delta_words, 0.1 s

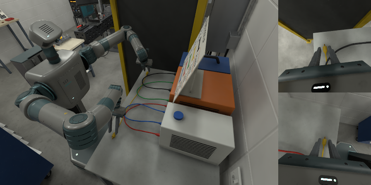R -203 769 444, -15 88 -45, -95 0 31, 32. L 27 769 1061, 15 88 45, 95 0 -32, 32. Base. Camera 820, -4 71 71, 100 6 0

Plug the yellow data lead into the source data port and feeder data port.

R left 1 down 26 tipaway 0 L right 1 down 25 tipaway 0
